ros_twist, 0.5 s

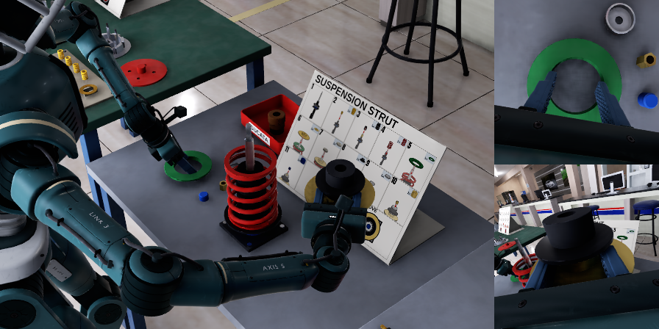R 590 -299 1084, 47 88 0, 88 -47 0, 54. L 401 262 770, 50 6 -86, 10 -99 -1, 55. Base. Camera 147 -1304 2022, 20 75 -63, 96 -29 -4

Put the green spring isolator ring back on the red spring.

right_twist: {linear: {x: 0.000, y: 0.000, z: 0.000}, angular: {x: 0.00, y: 0.00, z: 0.00}}
right_gripper: {position: 0.042}
left_twist: {linear: {x: 0.026, y: -0.072, z: 0.204}, angular: {x: 0.00, y: 0.00, z: -0.20}}
left_gripper: {position: 0.062}
cmd_vel: {linear: {x: 0.000, y: 0.000}, angular: {z: 0.000}}
